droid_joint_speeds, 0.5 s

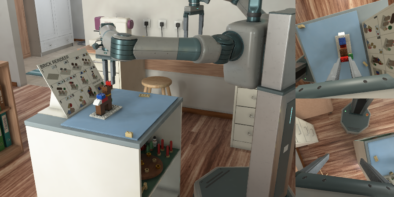R joints 117 33 -89 110 -64 97 -102, 507 -127 330, 0 0 -100, 0 100 0, 128. L joints 106 68 -102 101 95 -93 -41, 562 478 165, -1 3 -100, 96 28 0, 30. Torso joints 590. Camera -719 1439 685, 67 -65 -36, -70 -72 -2

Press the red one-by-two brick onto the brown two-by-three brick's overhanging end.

[0.00, 0.00, 0.00, 0.00, 0.00, 0.00, 0.00, 0.00, -0.01, -0.03, -0.01, 0.02, -0.03, 0.00, 0.04, 0.65, 0.000]
